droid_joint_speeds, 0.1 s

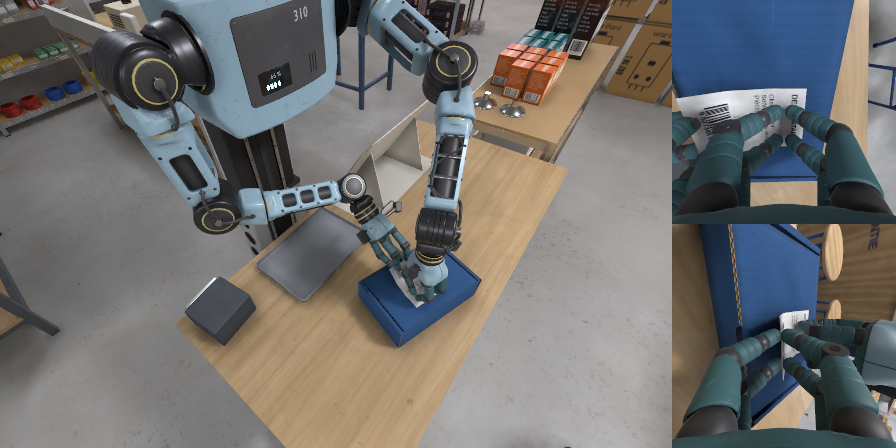R joints -1 3 -63 87 133 67 -94, 382 37 911, 76 -3 -65, 64 -18 75, 0, tips 19 -10 130, 19 5 130, -19 6 130, -19 -9 130. L joints 71 3 -119 62 83 -54 -130, 461 14 891, 3 -1 -100, 96 -27 3, 1, tips 19 9 130, 19 -9 130, -19 -9 130, -19 9 130. Torso joints 901. Base. Camera 598 -384 1566, -48 47 -74, 74 67 -6

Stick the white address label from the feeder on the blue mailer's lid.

[-0.01, 0.01, 0.00, 0.05, 0.01, 0.03, -0.04, 0.93, 0.000, -0.012, 0.001, 0.000, 0.012, 0.001, 0.000, 0.021, 0.002, 0.000, -0.012, 0.001, 0.00, 0.00, 0.00, 0.00, 0.00, 0.00, 0.00, 0.78, 0.000, 0.014, 0.002, 0.000, 0.000, 0.000, 0.000, -0.014, 0.003, 0.000, 0.000, 0.000, 0.000, 0.000, 0.000, 0.00]
